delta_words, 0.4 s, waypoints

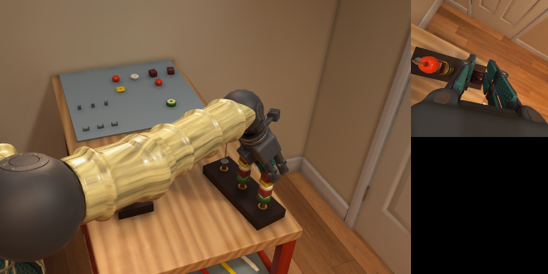R 194 651 781, 43 86 28, 55 0 -83, 26. Base. Camera 803, 3 59 81, 100 -5 0

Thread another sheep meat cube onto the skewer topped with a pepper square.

R down 2 close 3 B500500500
